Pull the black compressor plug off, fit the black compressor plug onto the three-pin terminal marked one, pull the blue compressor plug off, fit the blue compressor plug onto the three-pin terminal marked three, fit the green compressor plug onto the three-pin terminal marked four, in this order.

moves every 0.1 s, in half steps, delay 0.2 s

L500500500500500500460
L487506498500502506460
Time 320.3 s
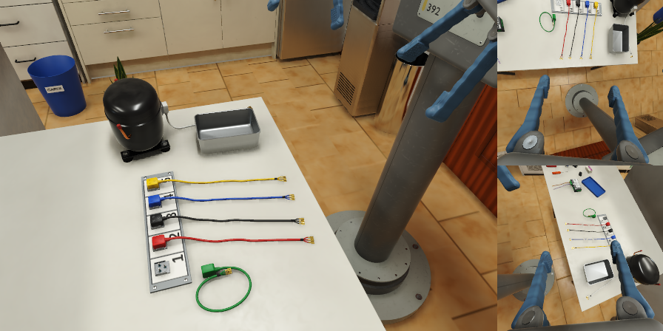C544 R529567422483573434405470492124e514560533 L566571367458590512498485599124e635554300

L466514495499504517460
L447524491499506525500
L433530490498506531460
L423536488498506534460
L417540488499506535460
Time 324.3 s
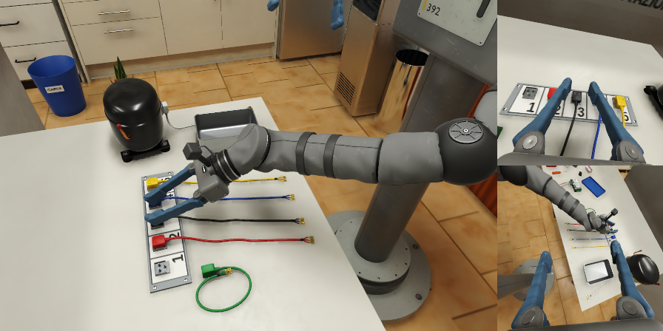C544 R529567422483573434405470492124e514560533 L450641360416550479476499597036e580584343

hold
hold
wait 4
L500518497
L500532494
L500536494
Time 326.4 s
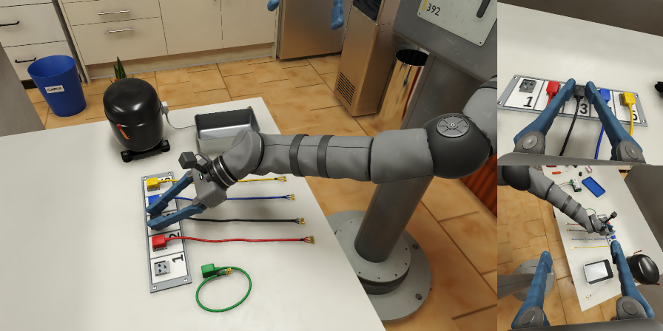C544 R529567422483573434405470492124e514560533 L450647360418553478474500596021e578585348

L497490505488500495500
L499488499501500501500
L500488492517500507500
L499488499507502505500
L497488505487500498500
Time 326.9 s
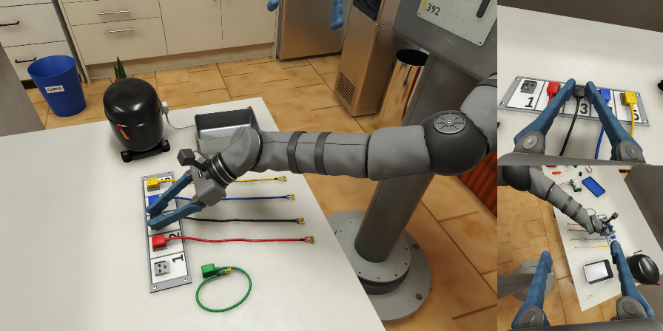C544 R529567422483573434405470492124e514560533 L450647360419554477474502596021e577584349

L497488500494500500500
L500488492512500505500
L499488499505500503500
L497488505487500498500
L497488500493500498500
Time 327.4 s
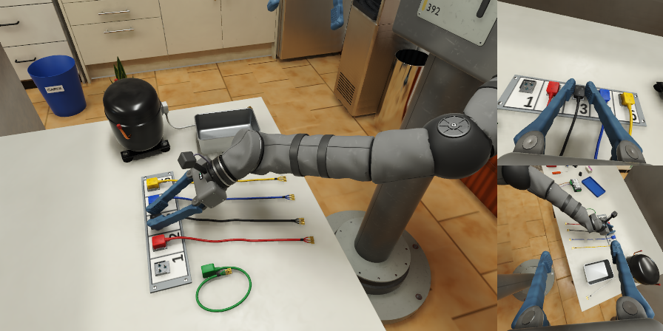C544 R529567422483573434405470492124e514560533 L450647360418554480474497597021e578584347

L500488492512500505500
L499488499505500503500
L497488505487500498500
L497488500493500501500
L500488492511500506500
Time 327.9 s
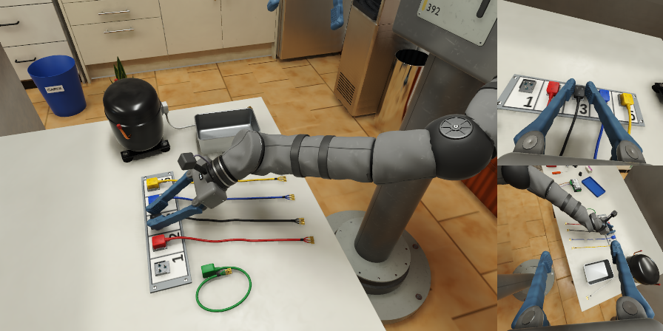C544 R529567422483573434405470492124e514560533 L450647360419554479474499597021e578584347

L499488499505500503500
L495488507487500498500
L497488500493500498500
L500488492511500506500e507492481
L499488499505500503500
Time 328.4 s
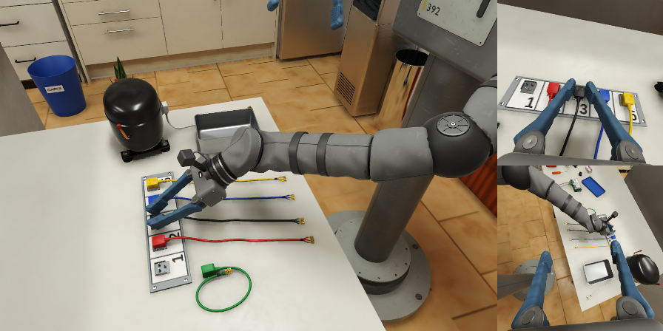C544 R529567422483573434405470492124e514560533 L450646360419554476474503596021e578584348

L495488507487500498500
L497488500494500500500
L502490490511500506500
L499490499505500503500
L495490507487500498500
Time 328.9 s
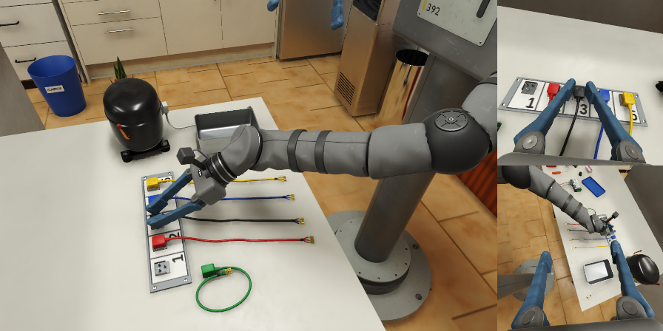C544 R529567422483573434405470492124e514560533 L450646360419554477474501597021e577583348

L497490500493500498500
L502490490511500506500
L499490499505500503500
L497490508487500498500
L497490500493500498500
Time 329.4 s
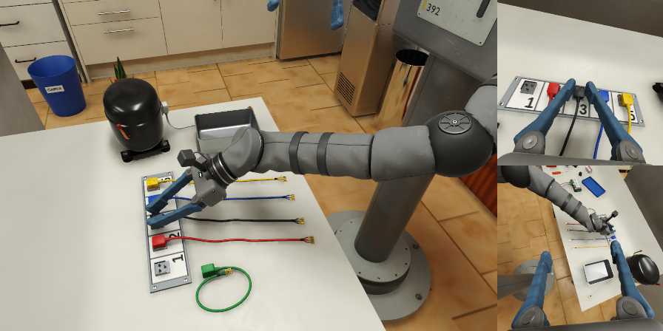C544 R529567422483573434405470492124e514560533 L450646360418554480474497597021e577583347

L501490489511500506500
L499490499507500505500
L497490508487500498500
L497488500493500498500
L501488489511500503500
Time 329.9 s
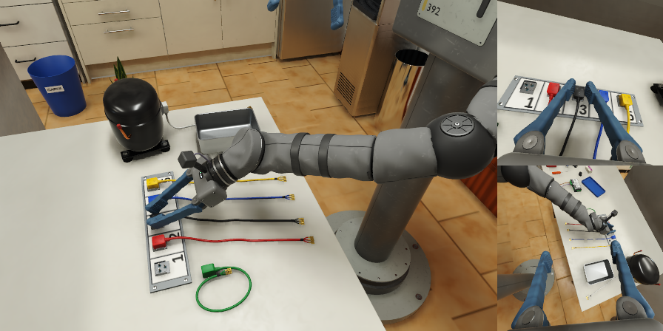C544 R529567422483573434405470492124e514560533 L450646360418554479474499597021e578583346

L500486497507500505500
L497486511486500499500
L495484510485500498500
L499484501499500501500
L500484497510500505500
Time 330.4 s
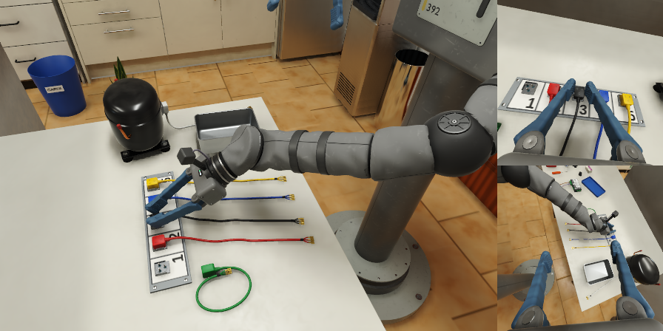C544 R529567422483573434405470492124e514560533 L450645360419554476474503596021e577583347

hold
hold
hold
L500492500
hold
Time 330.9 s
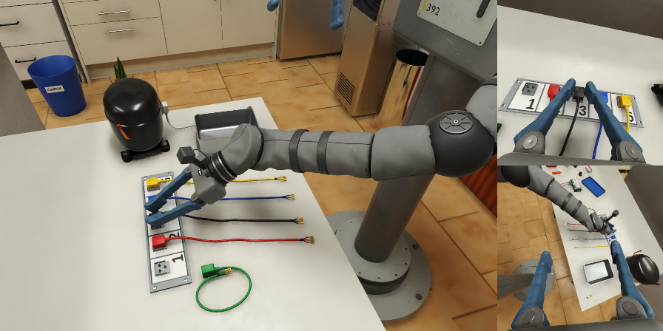C544 R529567422483573434405470492124e514560533 L450643360418553478474500596021e577582346

hold
hold
hold
L501486501
L503466497499500501500
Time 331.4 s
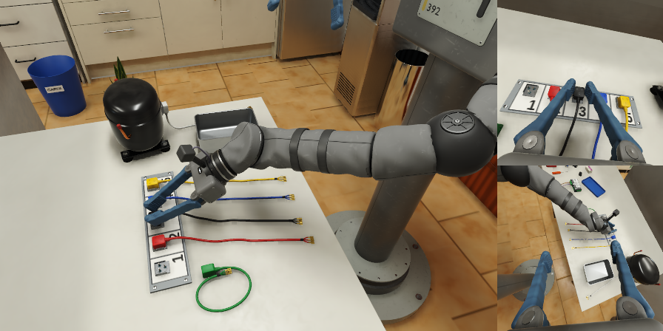C544 R529567422483573434405470492124e514560533 L450643360418553478474500596020e577582346

L505444482500500503500
L512440462498500504500
L521454433498500504500
L528476411498500504500
L533494399500500506500
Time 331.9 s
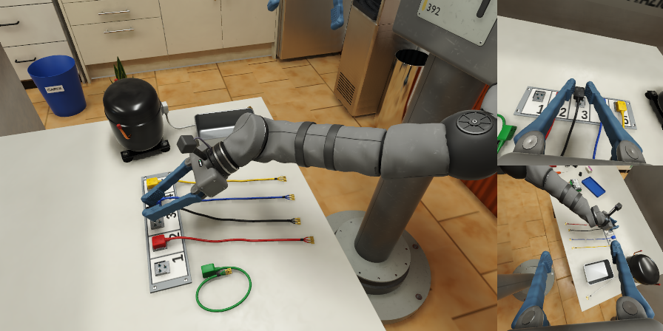C544 R529567422483573434405470492124e514560533 L451634356417552477474500596020e579579341

L531508400500502506500
L526528421500502506500
L517546444500500506500
L509550471500500506500
L505538488497500505500
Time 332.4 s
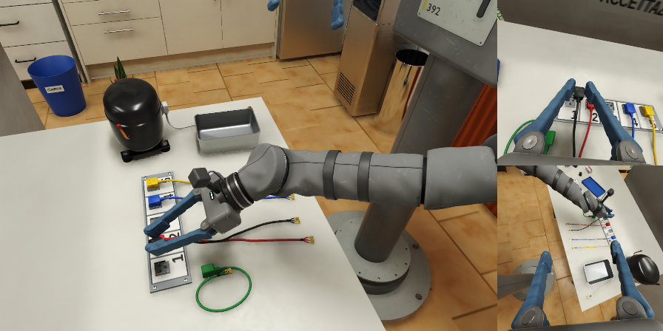C544 R529567422483573434405470492124e514560533 L457635336415548478474500597020e588577329

L502524496
L500514500
hold
hold
L501502501
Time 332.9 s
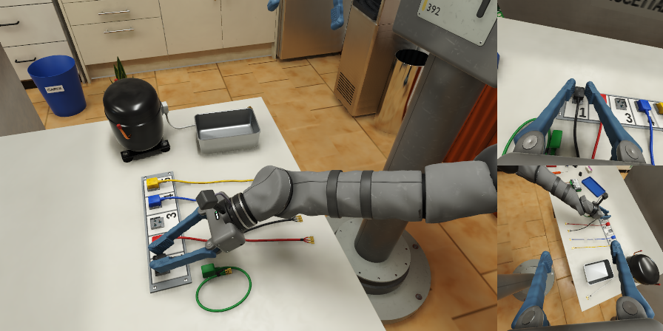C544 R529567422483573434405470492124e514560533 L458642333414546477474500597020e590583330

hold
hold
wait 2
L499502499
L499506499
L497510500
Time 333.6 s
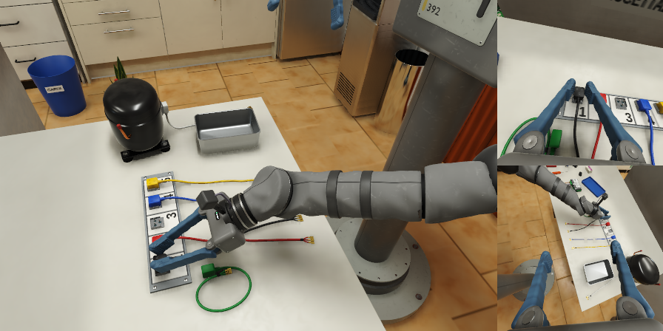C544 R529567422483573434405470492124e514560533 L458642333414546477474500597020e590584330

L499512501
L500514500
L500514500
L500514500
hold
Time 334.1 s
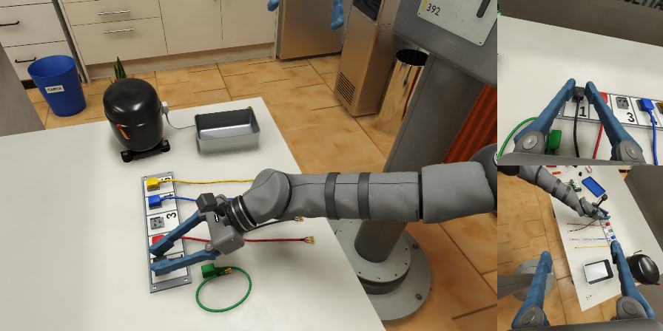C544 R529567422483573434405470492124e514560533 L457644333414546477474500597020e590585331

L500510500501500499500
hold
hold
L500506500500500500510
L500502500
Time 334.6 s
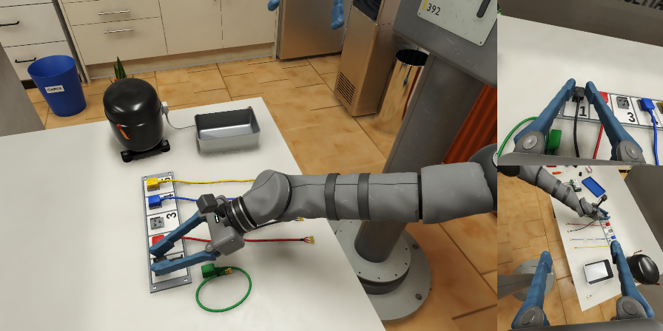C544 R529567422483573434405470492124e514560533 L457644333414545477474500597020e590585332

L500500500
L499496499501500499500
L499486499503500489500
L499482499505500482500
L497482500504500483500
hold
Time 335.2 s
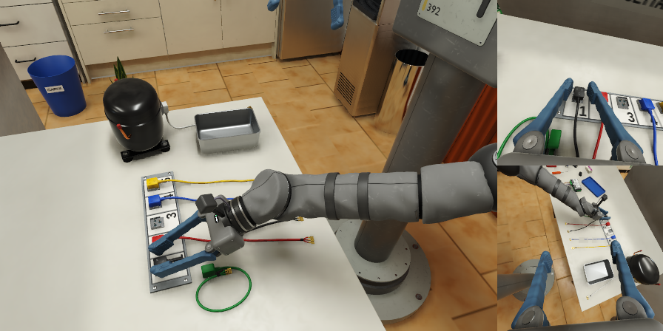C544 R529567422483573434405470492124e514560533 L457644333415547477474499597031e589584331

hold
L500500500499500499469
L500500500500500500500
hold
hold
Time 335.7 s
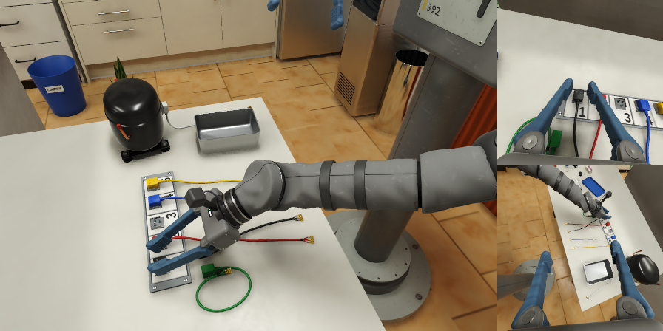C544 R529567422483573434405470492124e514560533 L457642333418554478474500597031e587578331

hold
hold
hold
L500508500
L500516500
L501524501
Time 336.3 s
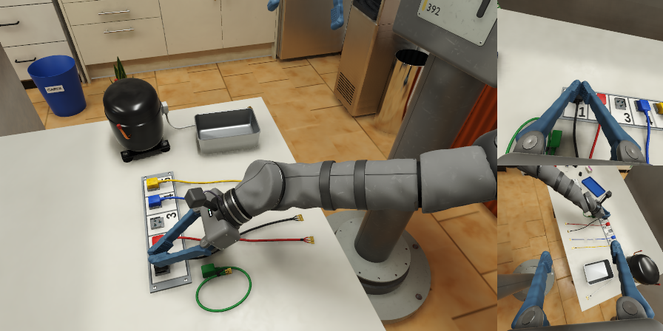C544 R529567422483573434405470492124e514560533 L457642333418553478474500597000e587578331

L501528501499500499500
L500532503493500495500
L500534503489500494500
L501534499504500499500
L503536495520500504500
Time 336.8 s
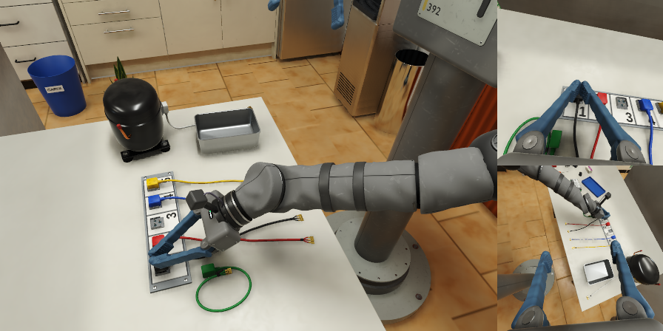C544 R529567422483573434405470492124e514560533 L457643333418553477474501597000e587579332

L501536499508500500500
L500536503489500494500
L499536501493500495500
L499534496511500501500
L499534499507500499500
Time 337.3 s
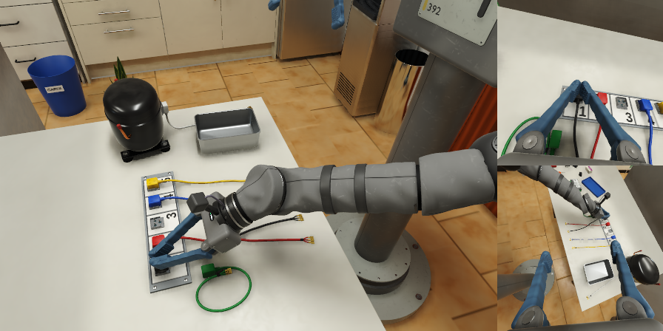C544 R530567422483573434405470492124e514560533 L457644333418553477474501597000e587580332

L497532503489500494500
L501532501495500497500
L504532496513500502500
L504530499507500499500
L501530504488500492500
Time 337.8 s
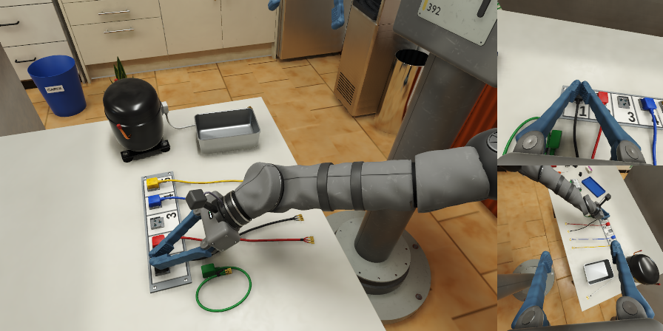C544 R530567422483573434405470492124e514560533 L457644333418553476474503596000e586580333

L501530504488500492500
L500528500501500499500
L501528499508500500500
hold
L500528500503500497500
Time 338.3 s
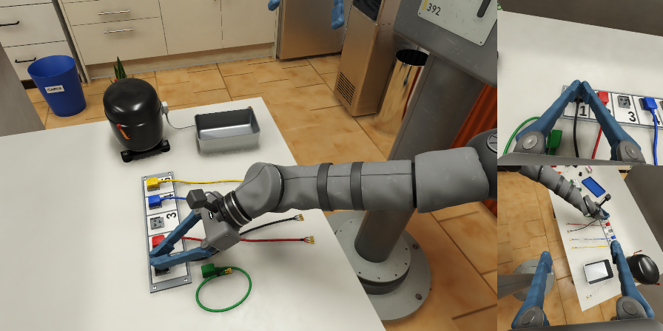C544 R530567422483573434405470492124e514560533 L457644333418553476474503596000e586580333

L500528500
hold
L500526500
L503512500
L503498500500500497525
L503494500
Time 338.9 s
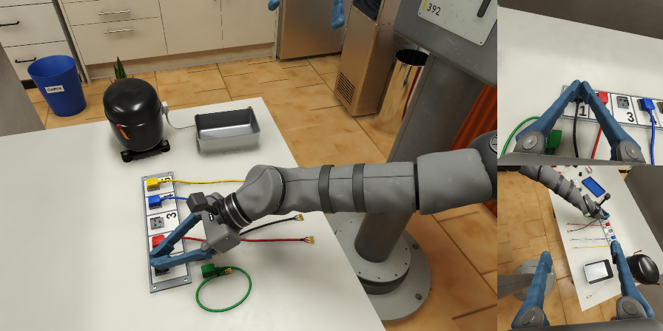C544 R530567422483573434405470492124e514560533 L457644333418553478474500597000e587580332

hold
hold
hold
hold
L500500500
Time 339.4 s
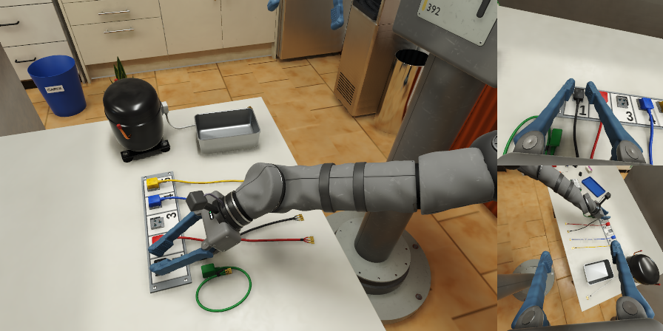C544 R529567422483573434405470492124e514560533 L458644333419554478474500597030e587579331

L500510500
L500520500500500500496
L499522501
L499514501
hold
hold
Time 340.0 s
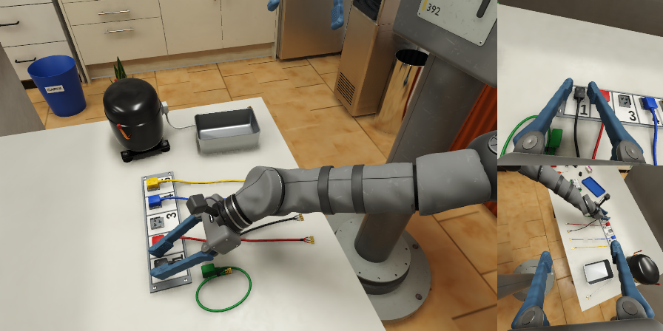C544 R529567422483573434405470492124e514560533 L457646333419554478474500596031e587580332

hold
L500500500500500500473
hold
hold
hold
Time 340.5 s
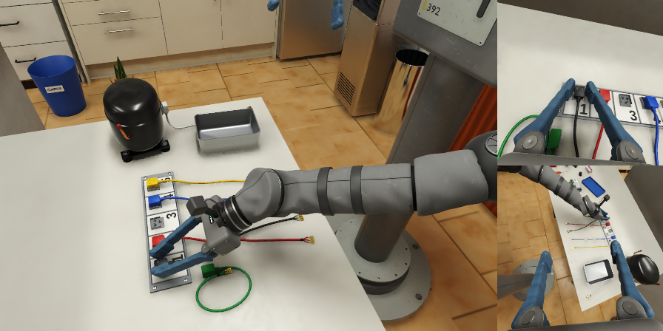C544 R529567422483573434405470492124e514560533 L457647333419554478474500596021e586581333

hold
L500496500
L500494500
hold
hold
L500494500500500500512
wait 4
L503504500500500500500
L503500500
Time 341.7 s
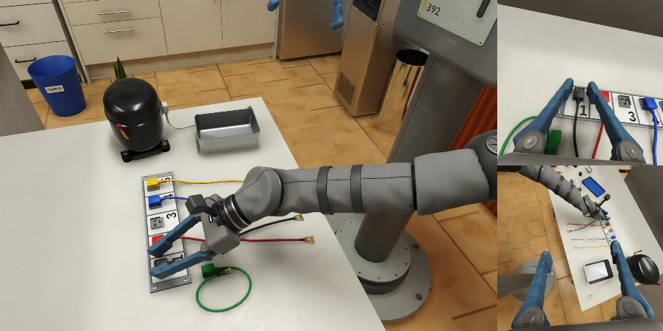C544 R529567422483573434405470492124e514560533 L457646333419554478474500597033e586580333

L501484501
L500466506500500500503
L491452526
L484452551
L475466581e470484527
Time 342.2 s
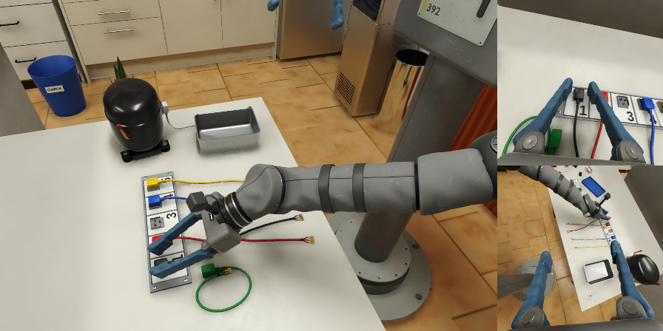C544 R529567422483573434405470492124e514560533 L457643333419554478474500597033e587579331

L471484600e459496544
L468496609
L466500613
L466502613
L468508609
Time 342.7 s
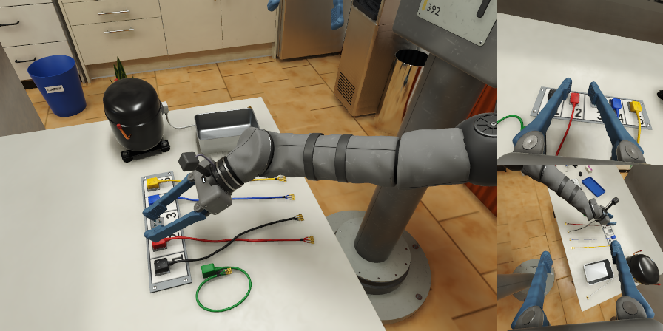C544 R529567422483573434405470492124e514560533 L453637350419554478474500597036e581576338

L477530585
L485550559
L493552528
L497540511
L500526503
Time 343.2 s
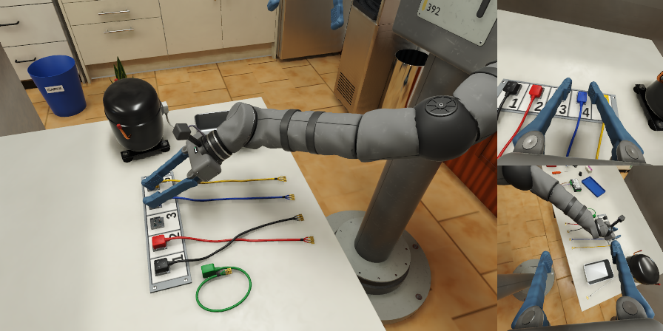C544 R529567422483573434405470492124e514560533 L447641371419554478474500596036e573581354

L500516500
hold
L500502500
hold
hold
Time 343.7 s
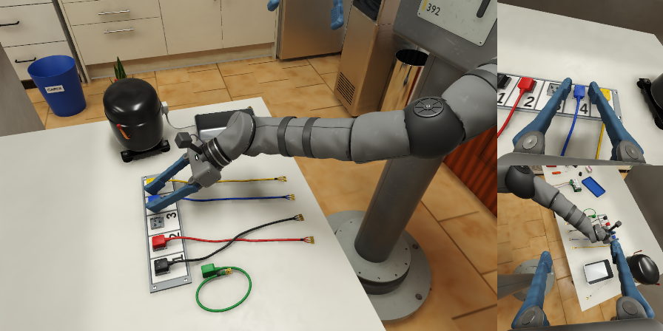C544 R529567422483573434405470492124e514560533 L447647373419554478474500597036e573584358

L500500500500500500464
hold
hold
hold
hold
hold
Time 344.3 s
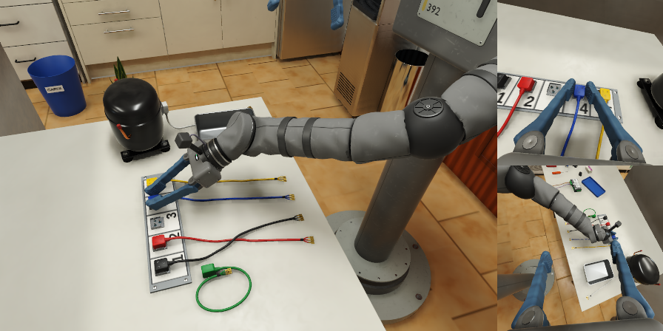C544 R529567422483573434405470492124e514560533 L447647373419554478474500597021e573584357

L499498501496500501500
L497492505487500498500
L497488503494500500500
L499488493512500505500
hold
L497488503496500498500
L496488504487500498500
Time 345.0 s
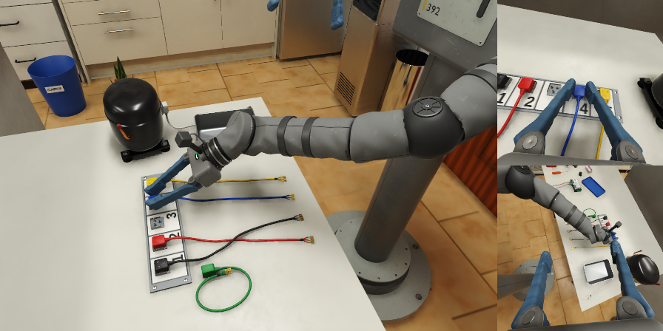C544 R529567422483573434405470492124e514560533 L447647373418553478474499597021e573584358

L499488496504500502500
hold
L497488503494500500500
hold
L500488494503500503500
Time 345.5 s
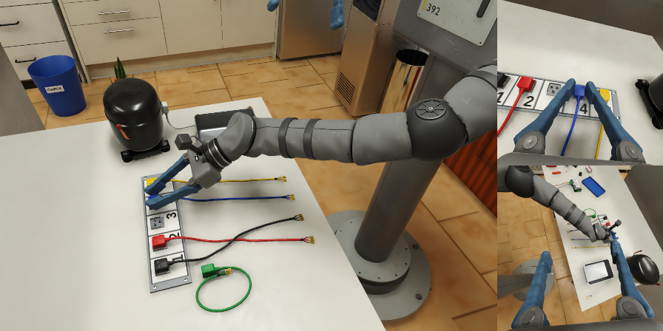C544 R529567422483573434405470492124e514560533 L447647373418554480474497597021e573584356

L499488493
L496488504494500500500
L496488504487500498500
L499488493503500503500
L499488493
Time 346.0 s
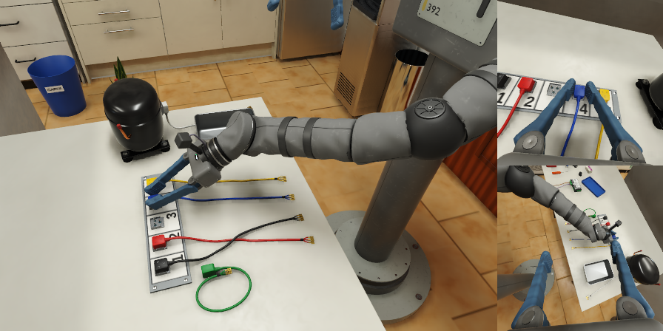C544 R529567422483573434405470492124e514560533 L447647373419554477474501596021e573584357

L496488504494500500500
L497488505487500498500
L499488493504500504500
L499488493511500506500
L496488504494500500500
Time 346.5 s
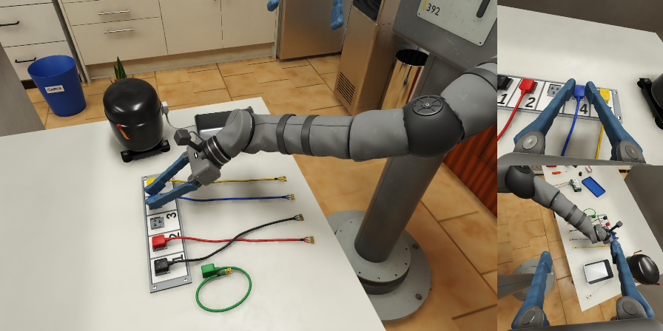C544 R529567422483573434405470492124e514560533 L447646373419554477474503596021e572583358

L497488505
L499488493503500503500
L499488493
L497488505494500500500
L497488505487500498500e488486513
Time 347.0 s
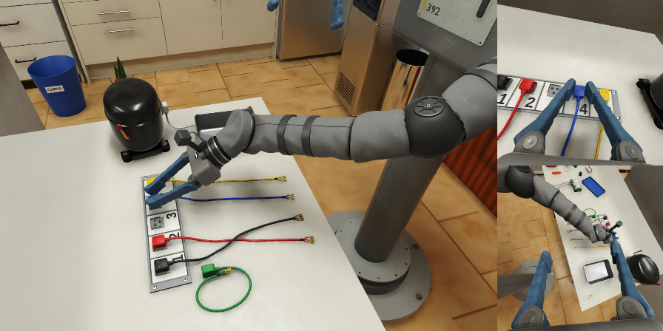C544 R529567422483573434405470492124e514560533 L447646373418554479474499597021e573584357

L499488493505500503500
L500488492511500506500
L497488505494500500500
L497488505
L499488493503500503500
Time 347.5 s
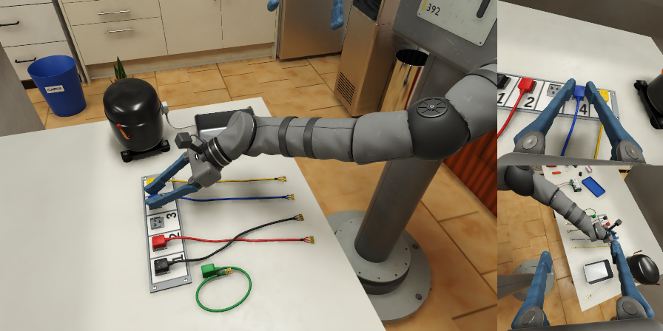C544 R529567422483573434405470492124e514560533 L447646373418554480474497597021e573583356

hold
L497488505494500500500
L495488507487498498500
L500488492504500502500
L500486492
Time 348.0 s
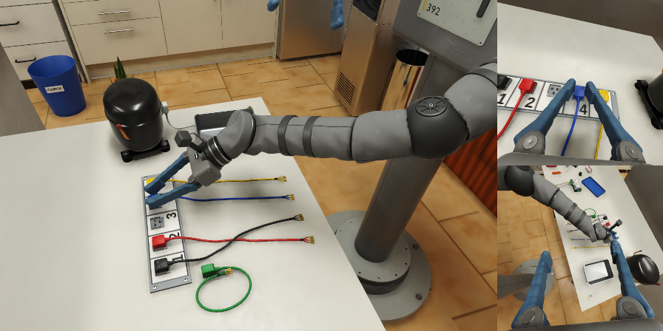C544 R529567422483573434405470492124e514560533 L447646373419554477474501597021e573583356

L497486505494500500500
L494484511482498498500
L497482505492500500500
L499482499505502503500
hold
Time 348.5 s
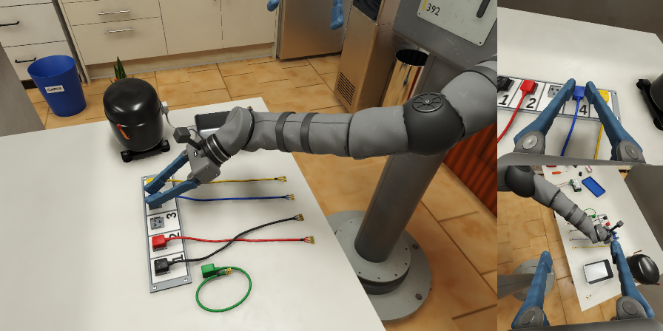C544 R529567422483573434405470492124e514560533 L447645373419554475473504596021e572582358

L500484497
L499484499500500503500
hold
hold
hold
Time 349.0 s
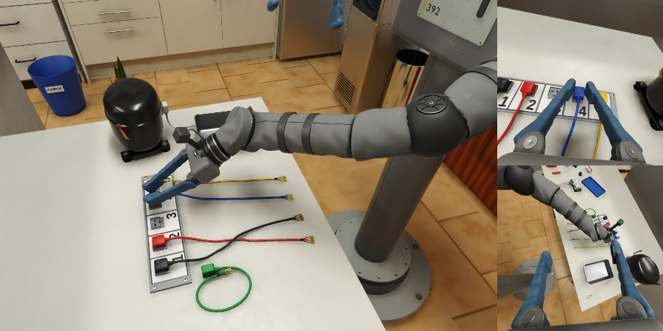C544 R529567422483573434405470492124e514560533 L446642373418553478474500597021e572582356

hold
hold
hold
hold
hold
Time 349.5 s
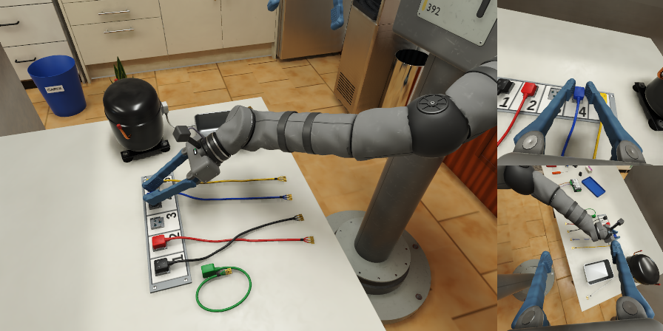C544 R529567422483573434405470492124e514560533 L446643373418553478474500597020e572581356

L501484499500500503500
L503466495498500507500
L510454469497500508500
L519460446498500510500
L522486432498500510500
L522514438498502510500
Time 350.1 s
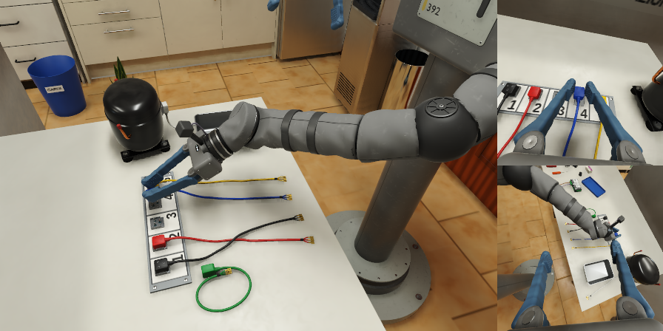C544 R529567422483573434405470492124e514560533 L447637370416550477474500597020e574580352

L514530458497502511500
L508530479497500511500
L503522495498500510500
L501516499
hold
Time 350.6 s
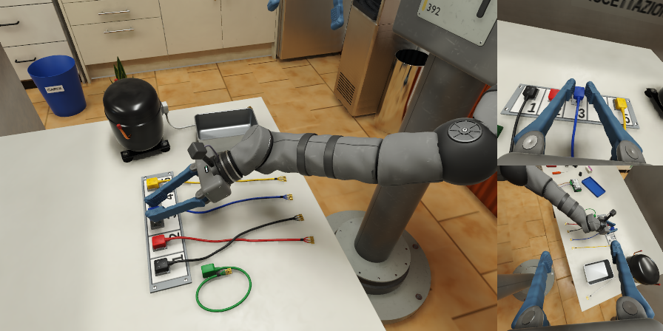C544 R529567422483573434405470492124e514560533 L451640360413543477475500597020e580584343

hold
hold
hold
L499504501499500501500
L499508501
L499510501
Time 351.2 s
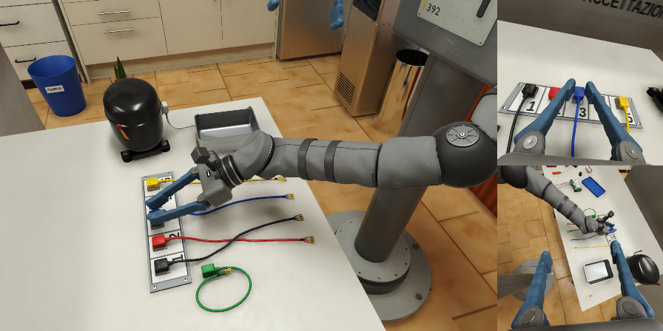C544 R529567422483573434405470492124e514560533 L451642360412541477475499597020e581586344

L500510500
L500512500
L500514500
L500514500
hold
